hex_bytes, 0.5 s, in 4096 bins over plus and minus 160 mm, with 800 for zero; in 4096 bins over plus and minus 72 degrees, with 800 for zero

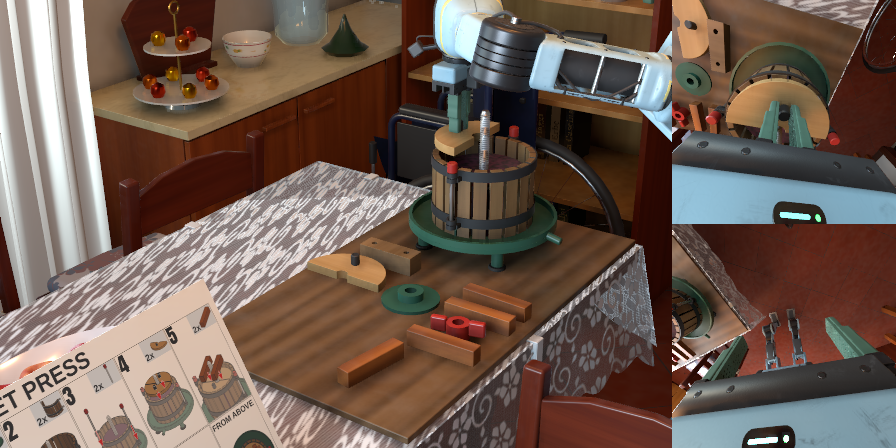R 633 488 2079, 0 100 0, 80 0 60, 110. L 206 668 1858, 0 100 0, 62 0 78, 15. Base. Camera 906, -1 42 91, 100 3 0

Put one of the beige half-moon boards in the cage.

80080080080080080000077B7FF963800800800FF6800800800
